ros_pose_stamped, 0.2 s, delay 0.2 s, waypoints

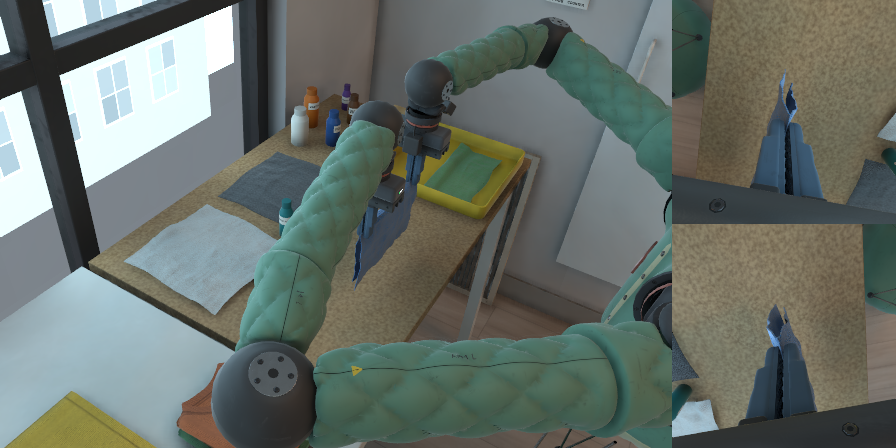R 609 -72 957, 0 1 -100, -100 -2 0, 2. L 604 139 960, 0 1 -100, 100 3 0, 2. Base. Camera 226 940 1661, 38 -69 -62, -85 -52 6
right_pose: {position: {x: 0.6093, y: -0.0719, z: 0.9575}, orientation: {x: -0.715, y: 0.699, z: 0.004, w: 0.002}}
right_gripper: {position: 0.0023}
left_pose: {position: {x: 0.6043, y: 0.1386, z: 0.9601}, orientation: {x: -0.697, y: -0.717, z: -0.002, w: 0.004}}
left_gripper: {position: 0.0023}
base: {forward: 0.0000, left: 0.0000, turn_left: 0.000}

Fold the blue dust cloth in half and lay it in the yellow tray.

right_pose: {position: {x: 0.5980, y: -0.1492, z: 0.9575}, orientation: {x: -0.718, y: 0.696, z: -0.002, w: -0.002}}
right_gripper: {position: 0.0005}
left_pose: {position: {x: 0.5930, y: 0.0613, z: 0.9601}, orientation: {x: -0.696, y: -0.718, z: 0.003, w: 0.002}}
left_gripper: {position: 0.0004}
base: {forward: -0.0005, left: 0.0001, turn_left: 0.000}
